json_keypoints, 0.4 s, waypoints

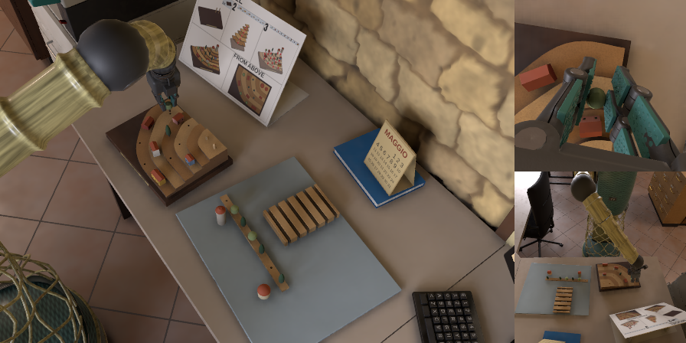R 751 181 92, 3 24 -97, 100 0 3, 21. Base. Camera 427 -886 1217, 30 51 -81, 86 -51 0
{"arm": {"points": [747.8, 152.1, 208.3, 730.2, 181.4, 91.5, 771.6, 181.3, 92.5]}, "base": [0.0, 0.0, 0.000]}

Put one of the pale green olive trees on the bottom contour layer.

{"arm": {"points": [746.8, 151.8, 197.7, 740.0, 181.0, 81.1, 760.0, 181.0, 81.6]}, "base": [0.1, 0.0, 0.000]}
